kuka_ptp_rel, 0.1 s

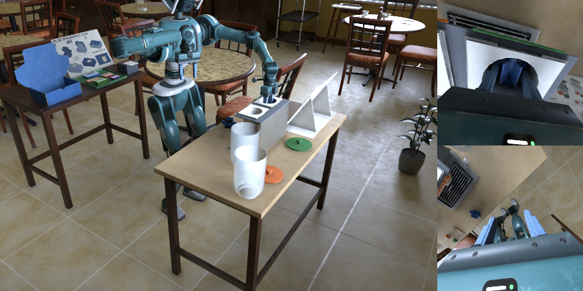R joints 128 70 -107 127 -68 98 -97, 330 -280 394, 0 0 -100, -45 -89 0, 58. L joints 88 7 -106 50 -81 76 45, 589 66 189, 0 0 -100, -5 100 0, 49. Torso joints 466. Base. Camera 1453 -1542 1009, -51 69 -51, 80 60 1

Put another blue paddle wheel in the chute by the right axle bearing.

R: PTP_REL {A1 -0.75, A2 -0.86, A3 -0.14, A4 0.60, A5 -0.36, A6 -1.17, A7 1.15}
L: PTP_REL {A1 0.59, A2 0.24, A3 0.19, A4 0.48, A5 0.18, A6 0.49, A7 0.17}
